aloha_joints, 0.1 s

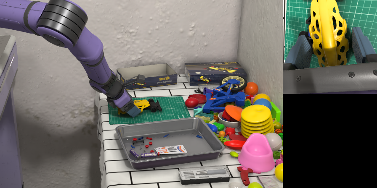R joints 47 84 46 119 7 -29 117, 782 -27 35, 55 41 -73, 30 -91 -29, 71. Camera 635 -1597 777, 11 91 -40, 99 -12 0
[0.821, 1.459, 0.808, 2.085, 0.127, -0.507, 2.046, 0.75]

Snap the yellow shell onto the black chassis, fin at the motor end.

[0.815, 1.461, 0.809, 2.079, 0.130, -0.507, 2.046, 0.72]
